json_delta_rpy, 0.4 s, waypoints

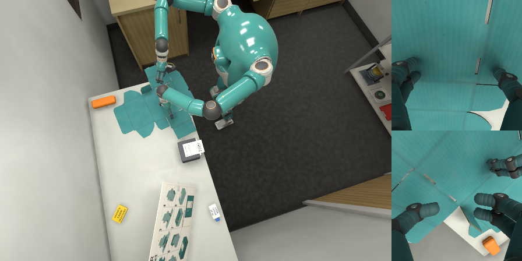R 506 -85 91, 26 22 -94, 52 79 33, 46, tips 0 -32 130, 12 31 131, -12 31 131. L 546 95 19, 5 0 -100, -7 100 0, 112, tips 0 65 145, 12 -64 146, -12 -64 147. Base. Camera 552 620 1145, -10 -27 -96, -92 39 -1

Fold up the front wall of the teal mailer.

{"right": {"position": {"x": -78.0, "y": 6.9, "z": -27.7}, "rotation": {"roll": 5.9, "pitch": -0.5, "yaw": -27.6}, "thumb": {"thumb_x": 0.0, "thumb_y": -0.2, "thumb_z": 0.0}, "index": {"index_x": 0.0, "index_y": -0.6, "index_z": 0.0}, "middle": {"middle_x": 0.0, "middle_y": -0.3, "middle_z": 0.0}}, "left": {"position": {"x": 1.0, "y": 0.0, "z": -5.8}, "thumb": {"thumb_x": 0.0, "thumb_y": 0.0, "thumb_z": 0.5}, "index": {"index_x": 0.0, "index_y": 0.4, "index_z": 0.4}, "middle": {"middle_x": 0.0, "middle_y": -0.2, "middle_z": 0.0}}, "base": {"forward": -0.1, "left": 0.0, "turn_left": 0.0}}
